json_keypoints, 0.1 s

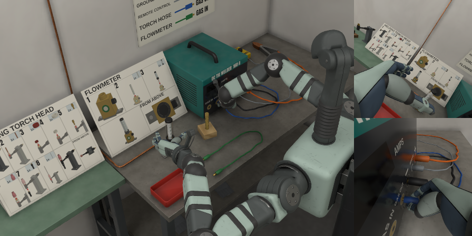R 632 -269 56, 73 -1 -69, -31 -90 -31, 0, tips 8 35 102, 14 48 105, 6 38 53, -8 36 47. L 491 202 296, 51 -83 -23, -83 -54 13, 81, tips 13 10 103, 18 -89 104, 3 -89 105, -11 -90 102. Base. Camera -298 1012 1322, 52 -56 -65, -76 -65 -6
{"right": {"points": [544.4, -267.3, 138.4, 634.7, -259.9, 59.1, 628.5, -277.9, 52.9], "thumb": [8.0, 34.7, 101.7], "index": [13.5, 47.6, 104.5], "middle": [5.6, 37.7, 52.7], "ring": [-8.1, 35.9, 46.8]}, "left": {"points": [429.8, 301.8, 323.6, 448.8, 174.9, 302.2, 532.4, 229.4, 289.7], "thumb": [12.6, 10.3, 103.3], "index": [17.8, -89.0, 104.3], "middle": [3.4, -89.5, 105.3], "ring": [-10.6, -90.1, 102.1]}, "base": [0.0, 0.0, 0.000]}

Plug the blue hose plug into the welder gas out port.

{"right": {"points": [545.4, -267.2, 138.3, 636.7, -260.2, 60.1, 630.6, -278.2, 53.9], "thumb": [16.1, 52.0, 93.8], "index": [18.1, 25.6, 93.2], "middle": [5.6, 37.3, 53.0], "ring": [-8.2, 35.2, 47.6]}, "left": {"points": [430.2, 302.0, 323.2, 449.3, 175.1, 301.7, 532.9, 229.7, 289.2]}, "base": [0.1, 0.0, 0.000]}
